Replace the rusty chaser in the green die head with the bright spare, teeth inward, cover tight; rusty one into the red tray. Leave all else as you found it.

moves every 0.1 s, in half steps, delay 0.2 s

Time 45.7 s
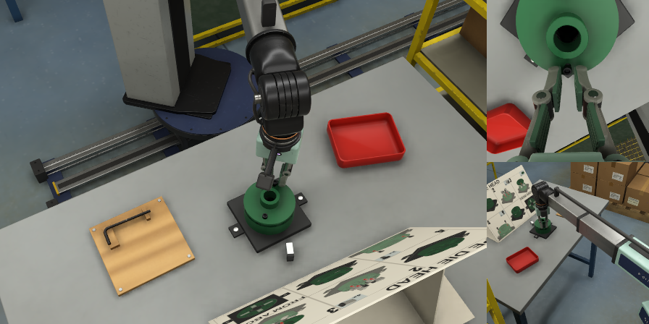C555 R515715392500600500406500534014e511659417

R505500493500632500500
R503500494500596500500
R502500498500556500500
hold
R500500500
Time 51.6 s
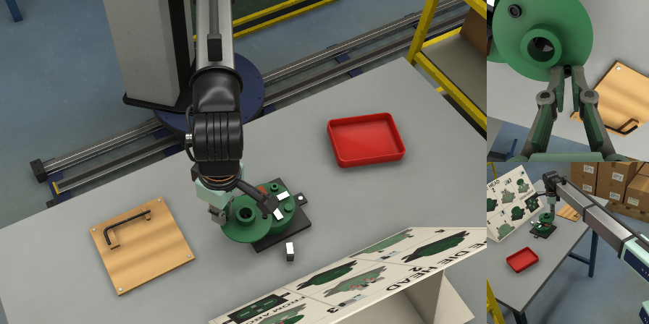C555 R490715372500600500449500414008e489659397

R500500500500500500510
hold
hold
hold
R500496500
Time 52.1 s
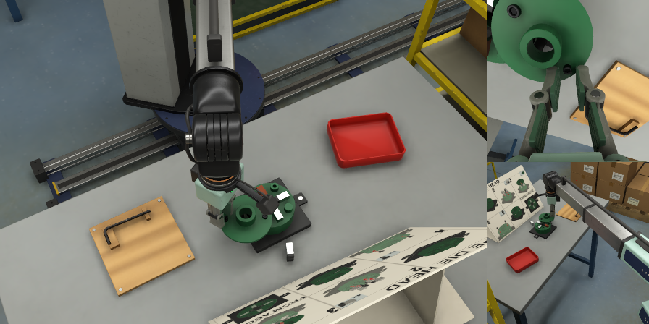C555 R490716372500600500449500414018e489660397

R500488500
R502474504500504500500
R509458511500510500500
R528456531500524500500
R553466556500546500500
R571482579500562500500
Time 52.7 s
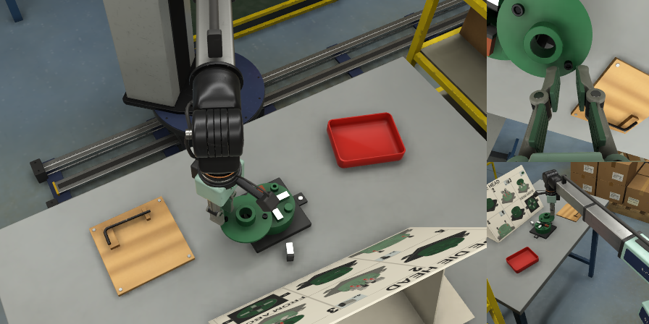C555 R490713373500600500447500415018e489657398

R581492590500572500500
R571504580500564500500
R551516559500548500500
R530522535502528500500
hold
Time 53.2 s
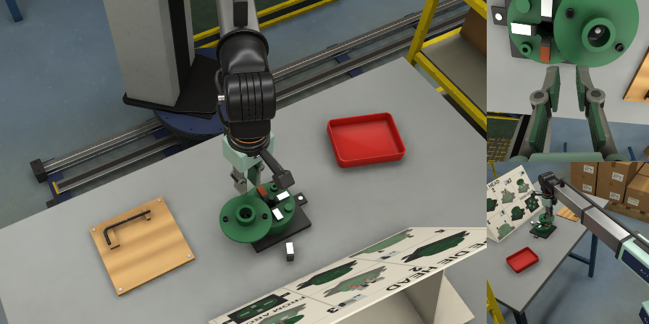C555 R503708386500600500419500441018e500653411

R507508505
hold
hold
hold
R500520500
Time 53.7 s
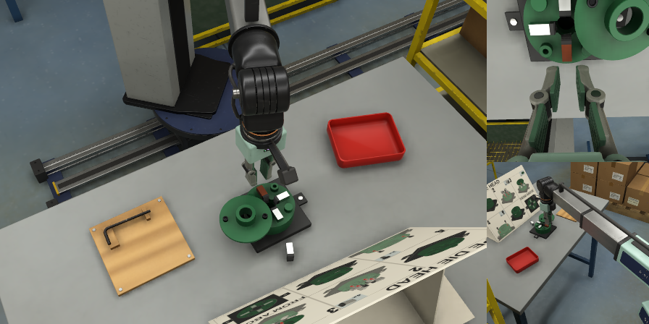C555 R507711391500600500413500451018e504655415

R502538502
R502546502
R502540500
R500528500
R500520500
hold
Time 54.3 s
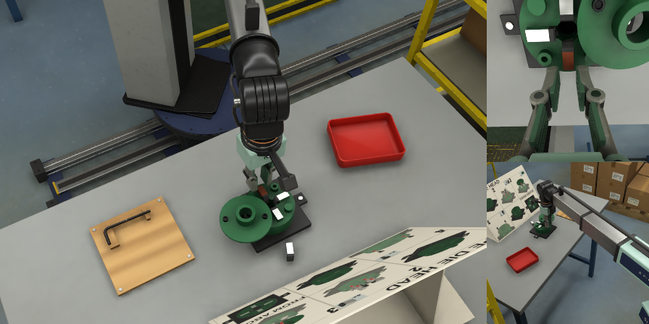C555 R507717391500600501413500451018e504661415

R500516500500500500500
hold
hold
hold
R498506498500500504497
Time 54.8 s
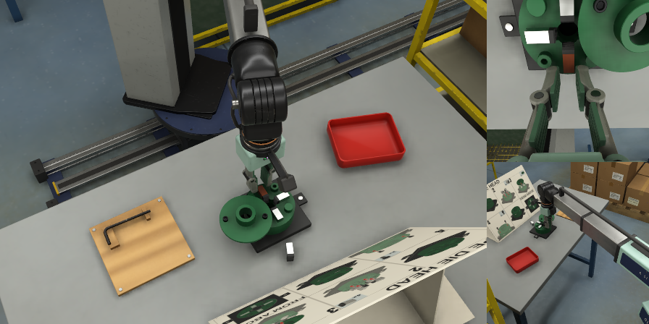C555 R507718391501600500413501451018e503661416

R498500498
R498498500
R496498500
R498502502
R498506502500500500500
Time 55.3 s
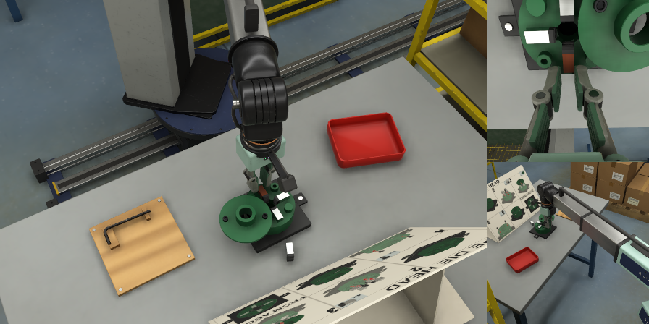C555 R507718391501600500413501451015e504661416

R500512500
R500512500
R500508500
hold
hold
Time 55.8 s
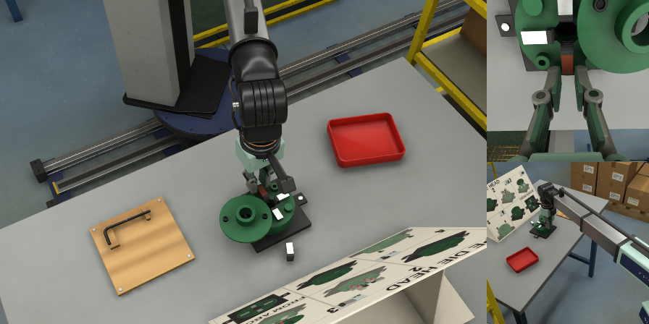C555 R507719391500600500413500451015e503662416

hold
R500502500500500500485
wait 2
R500500500
hold
R500494500
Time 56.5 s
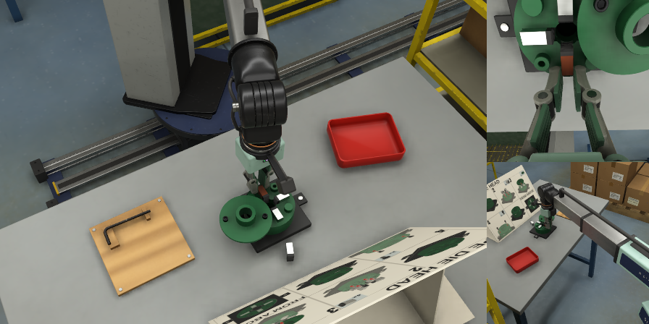C555 R507720391500600500413500451011e503663416

R500488500
R500478500
R502468502
R511452507500502500500
R526440515500504500500
R559448538500508500500
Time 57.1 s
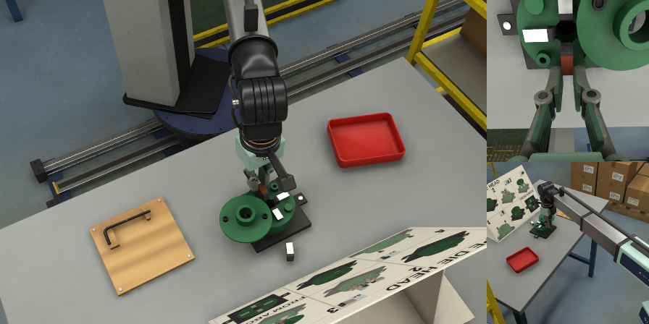C555 R507717391500600500413500451011e503661416

R593464558500512500500
R619482577500516500500
R632494584500518500500
R634498585500520500500
R634500585500518500500
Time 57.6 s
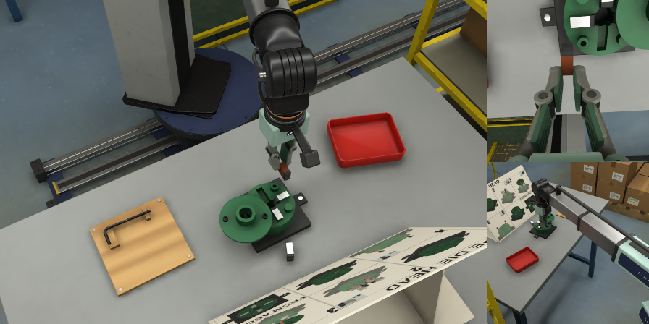C555 R517708397500600500411500455011e514653423

R635500587500518500500
R634502585500518498500
R630508584502518498500
R619518575502516498500
R589536556502512500500
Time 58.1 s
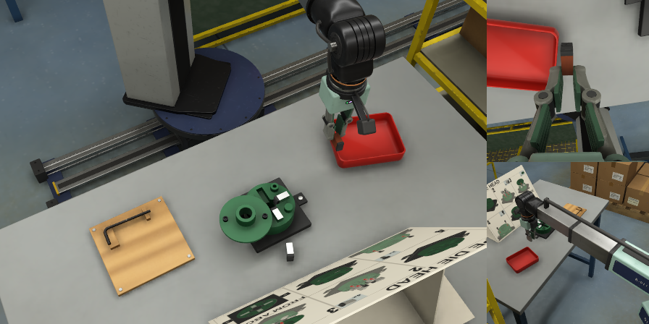C555 R546708416500600499405499468011e538653440

R554546534
R524540515500504500500
hold
hold
hold
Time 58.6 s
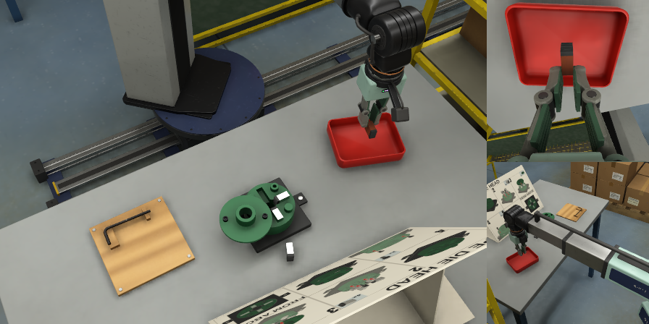C555 R563714426500600500403500476011e552658449

hold
R500514500
R498530500
R498544500
R498548500
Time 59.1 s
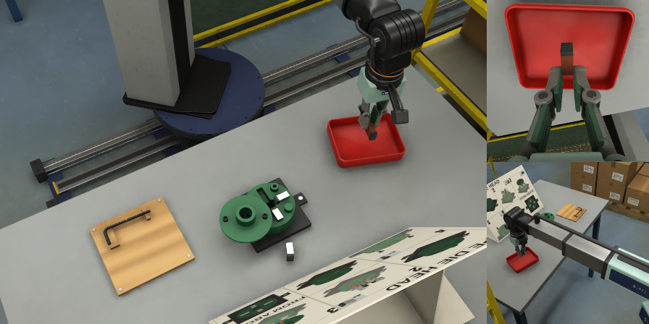C555 R563716426500600500403500476011e552660449

R500542500
R500534500
R500524500
R500514500
hold
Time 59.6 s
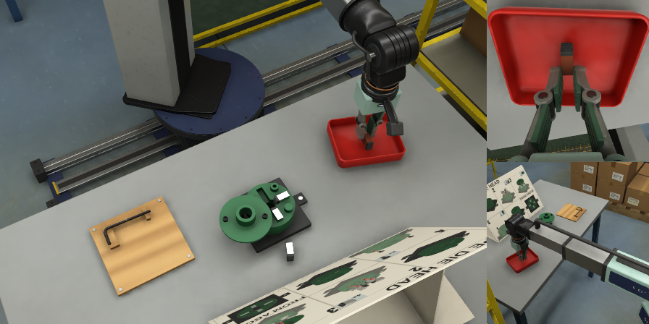C555 R563724426500600500403500476011e552667449

hold
hold
hold
R500500500500500500511
hold
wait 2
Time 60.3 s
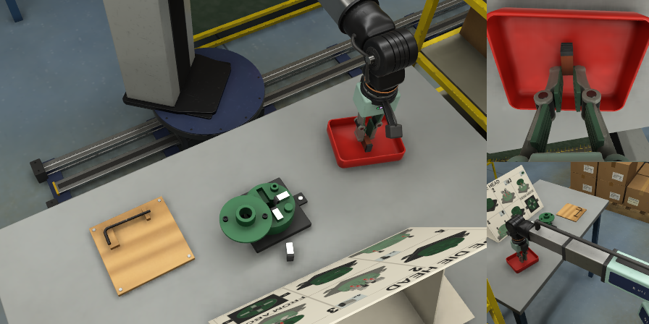C555 R563726426500600500403500476011e552669449

R500496500
R500488500
R500468500
R500444498
R488428481500502500500
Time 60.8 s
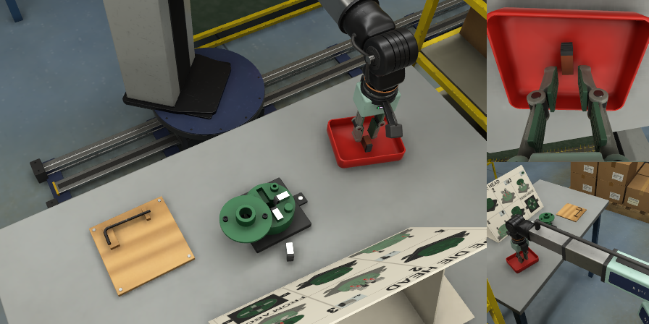C555 R563726426500600500403500476022e552668449

R469426453500506500500
R449442419500510500500
R431464391500512500500
R419484372500514500500
R414494365500516500500
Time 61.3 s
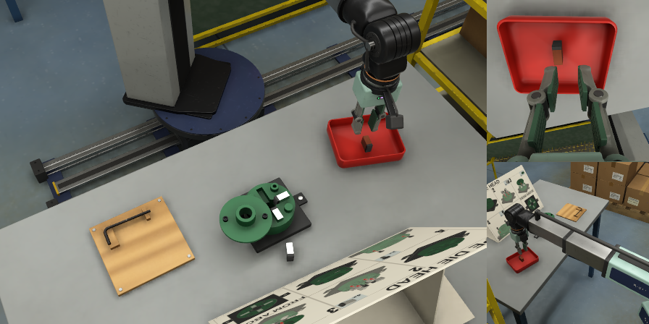C555 R559713421500600500402500479022e549658444

R410500363500516500500
R410500363500516500500
R410500361500516500500
R412500361500516500500
R412500363498516500500
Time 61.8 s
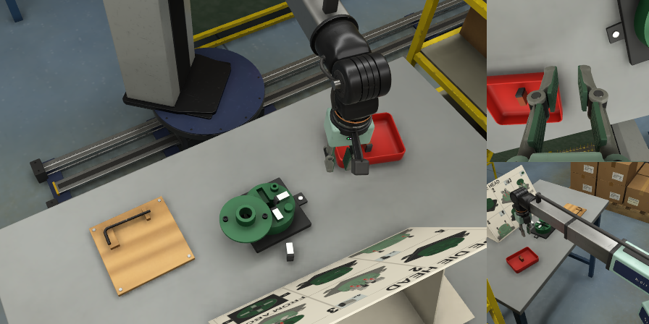C555 R543711395500600500401500489022e535656419

R413502367498516500500
R425510386498514500500
R446526416500510500500
R468532449
hold
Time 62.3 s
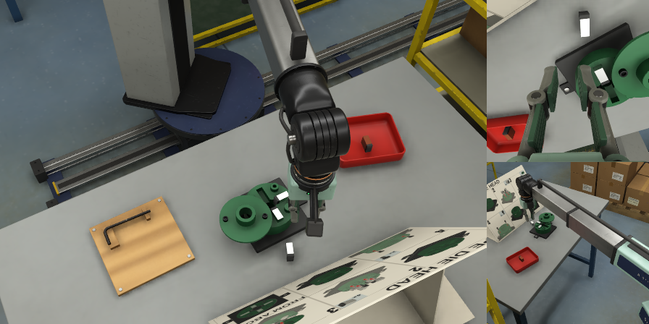C555 R525712368501600500400501500022e520656393

hold
R498504498
hold
hold
R499514506500496502496
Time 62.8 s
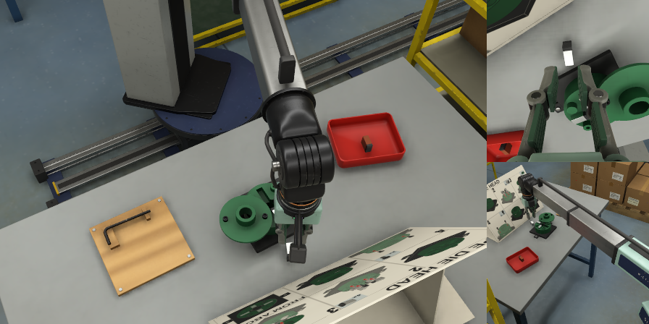C555 R521716362501600500400501502022e517659386

R499526512500490502500
R498540518500486500500
R498546520500484500500
R498544516
R499538510
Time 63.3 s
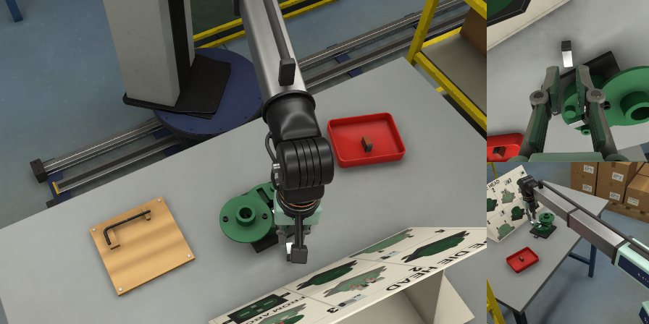C555 R521719363500600500400500498018e517662388

R500528504
R500520500
hold
hold
R500502500
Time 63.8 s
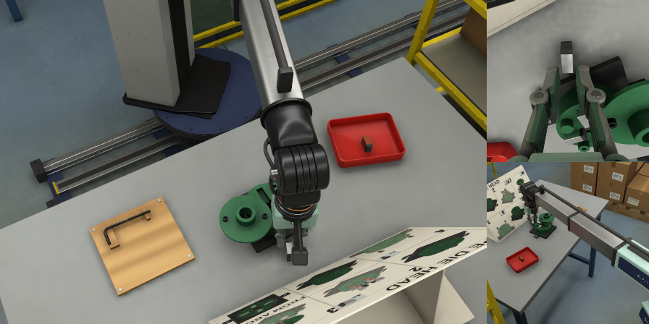C555 R521726365500600500400500493018e517669390

hold
hold
R500500500500500500482
hold
hold
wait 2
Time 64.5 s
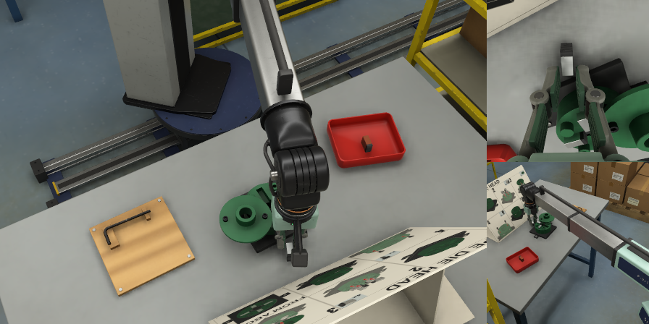C555 R521727365500600500400500493018e517670390

hold
R500496500
R500490500
R500474500
R500450500
R498428504498498500500
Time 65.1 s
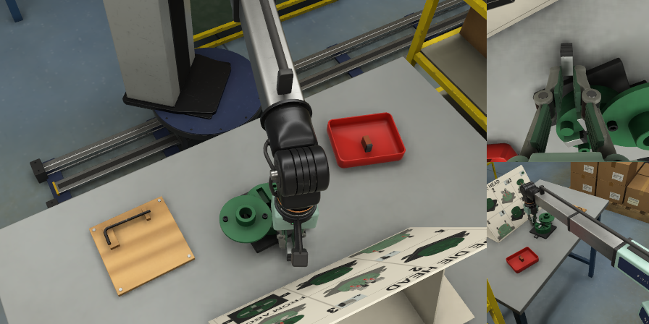C555 R521726365500600500400500493011e517669390

R495410511498494500500
R483414532498484502500
R465432564497468506500
R448458596497454510500
R437480618496442515500
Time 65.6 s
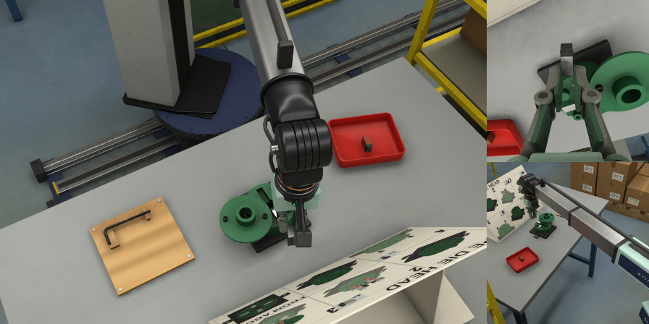C555 R520712368499600499401499488011e516657392

R438500614496444515500
R450522592497454512500
R469534562499470508500
R483536532
R493526513
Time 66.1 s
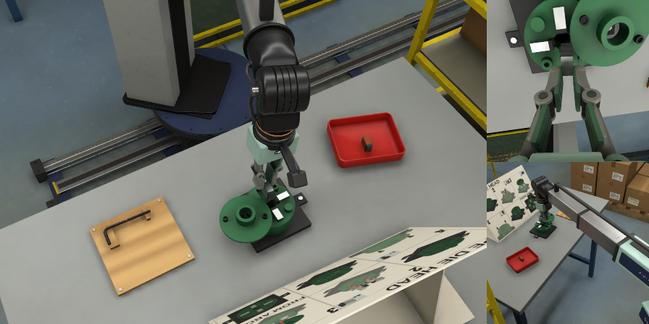C555 R509709387493600495410491458011e510654414

hold
hold
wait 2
R500506502
R500512502
R500516502
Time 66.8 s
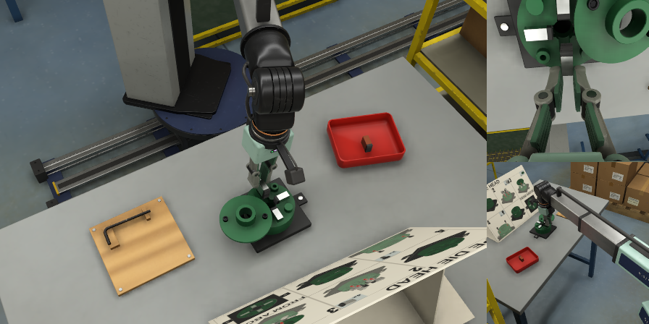C555 R507714391491599495413489452011e509658419

R500514502
R502510502
R504506504
R502506502503500494500
R498506500507500487500
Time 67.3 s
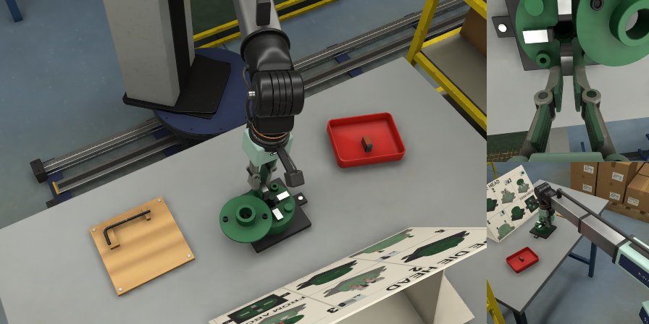C555 R507716391491599495413489452011e509661419

R498506498
R498502498505498491500
R500500500
hold
hold
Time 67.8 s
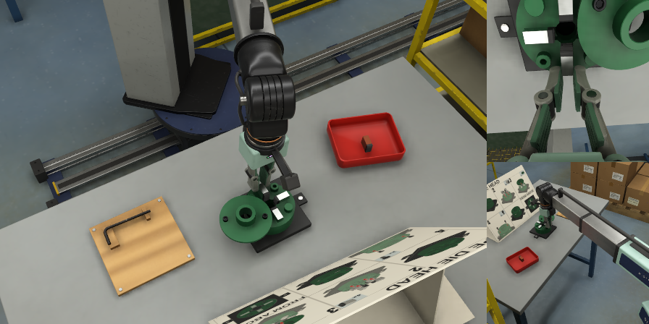C555 R507718391496600498413496452011e506661417

R500504500502500496500
R498508500503500494500
R498510500503500494500
R498510502504500496500
R498506504
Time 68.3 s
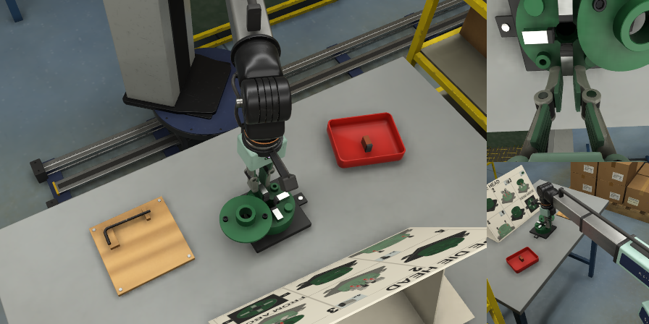C555 R507718391499600499413498451011e505662417

R498504504
hold
R498502504
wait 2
R498502504500500500510
R498502504500500500505
hold
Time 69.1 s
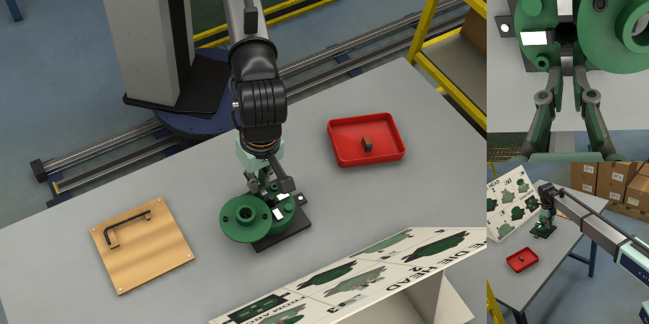C555 R507719391500600499413500452011e503663416

hold
R500496500
R500486500
R500468498
R498446496500498502500
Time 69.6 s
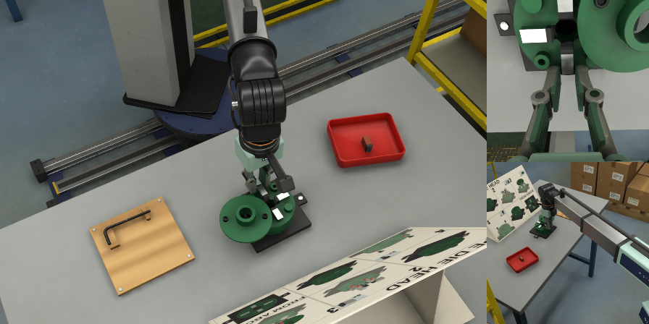C555 R507720392501600499412500452016e503663417

R484438480500484502500
R460446450502462500500
R437464423502440500500
R423482402500428500500
R425496408500432500500
